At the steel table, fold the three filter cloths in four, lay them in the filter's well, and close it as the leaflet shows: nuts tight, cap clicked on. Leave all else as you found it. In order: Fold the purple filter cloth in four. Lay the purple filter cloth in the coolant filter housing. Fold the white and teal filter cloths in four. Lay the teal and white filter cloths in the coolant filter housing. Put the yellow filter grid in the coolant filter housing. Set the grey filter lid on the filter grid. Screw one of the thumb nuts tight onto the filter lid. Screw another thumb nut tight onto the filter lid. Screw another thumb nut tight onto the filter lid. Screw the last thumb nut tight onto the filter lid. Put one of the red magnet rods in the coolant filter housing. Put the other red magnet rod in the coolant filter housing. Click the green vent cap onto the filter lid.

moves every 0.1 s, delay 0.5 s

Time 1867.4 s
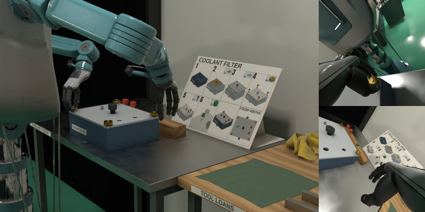C514 R506594590500600500546500589049t516515624i523579625m506579625e486528498 L420605653499600499535501594021t516471624i524436625m506434625e367543698

L501499499501508500500
hold
L501499499500501500500
hold
Lt497480493
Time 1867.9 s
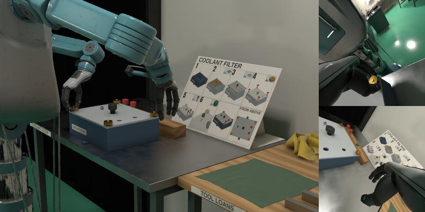C514 R506594590500600500546500589049t516515624i523579625m506579625e486528498 L420605653500600499557501582021t516471624i524436625m506434625e373543696

L501499499500501500500
L501499499500506500500
L501499499501511500500
L501499499501514500500
L501499499500515500500
L501499499500515500500
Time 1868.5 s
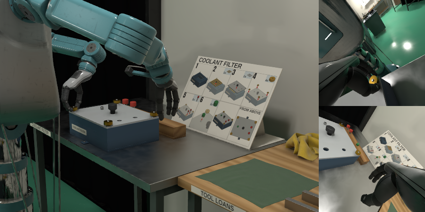C514 R506594590500600500546500589049t516515624i523579625m506579625e486528498 L420605653500600500561501579021t516471624i524436625m506434625e375543695

L501499499500514500500
hold
L501499499501503500500
hold
hold
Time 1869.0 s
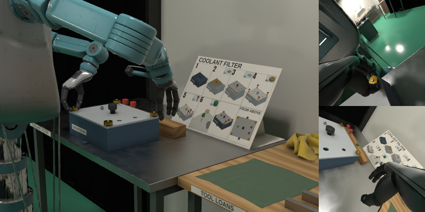C514 R506594590500600500546500589049t516515624i523579625m506579625e486528498 L420605653500600500575501567021t516471624i524436625m506434625e379543694

L501499499500507500500
L501499499500513500500
L501499499500515500500
L501499498501515500500e511495497
L501499498501515500500t494480493i498509497e513490498
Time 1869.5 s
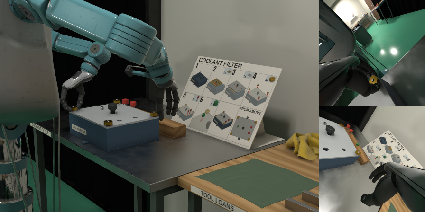C514 R506594590500600500546500589049t516515624i523579625m506579625e486528498 L420605653500600500582500557020t517471624i524436625m506434625e382542693

L501499499500514500500e513488499
L501499499500509500500t492479493i498510497
hold
Lt492478492
hold
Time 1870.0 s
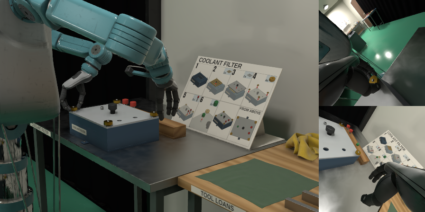C514 R506594590500600500546500589049t516515624i523579625m506579625e486528498 L421605653500600500591500540020t518470624i524436625m506434625e385542691

L500500500500502500500t498479493
L500500500500506500500
L500499500500511500500e509491498
L500499500500514500500t499480493m501510496e513486498
L500500500500515500500
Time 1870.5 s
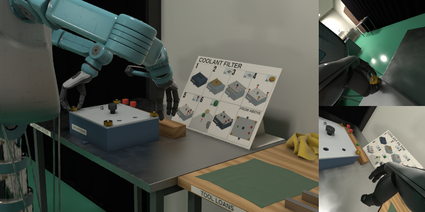C514 R506594590500600500546500589049t516515624i523579625m506579625e486528498 L421605653500600500596500529021t513471624i524435625m505434625e389539691

L500500500500515500500
L500500501500514500500e509492497
L500500501501509500500
L500499502501504500500t501481494m500507498
hold
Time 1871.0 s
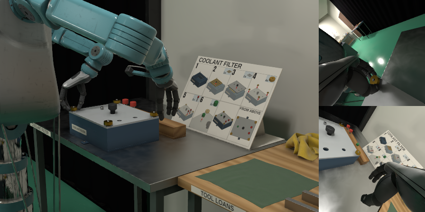C514 R507594590500600500546500589049t516515624i523579625m506579625e486527498 L421605653500600500599500516021t514471624i524434625m506435625e392536690

Lt503482494
L501500503500501500500m500506497
L501500503500506500500t503483494
L501500503501511500500t503484495m500505498
L501500503501514499500t503483495e508491498
